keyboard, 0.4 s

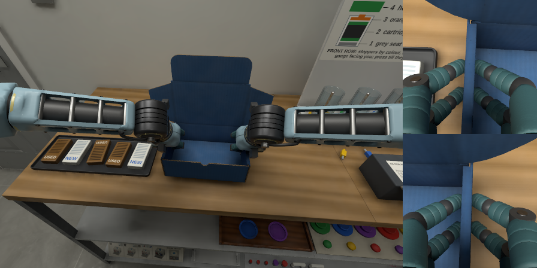R 137 436 401, 3 84 54, 100 0 -6, 4, tips 18 -12 130, 19 8 130, -19 7 131, -19 -14 130. L -95 435 414, 3 84 54, 100 0 -5, 4, tips 18 10 131, 19 -10 131, -19 -11 131, -19 9 130. Base. Camera 1350, 0 70 72, 100 0 0

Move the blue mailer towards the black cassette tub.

R> d8 f4 s8 x4 L> d8 f4 s6 e1 x3
